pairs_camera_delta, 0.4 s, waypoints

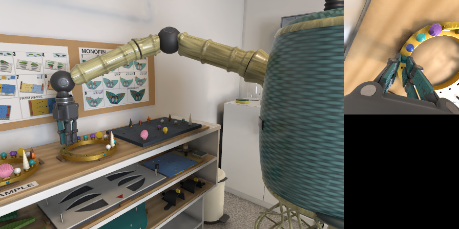R -421 100 894, 0 98 21, 92 9 -38, 15. Base. Camera 1162, 0 -98 -21

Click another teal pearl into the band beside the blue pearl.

position x=+0 y=+3 z=+1 rotation rx=+0.0 ry=+0.0 rz=-0.3 grip=-15 | base forward=+0 left=+0 turn_left=+0.0
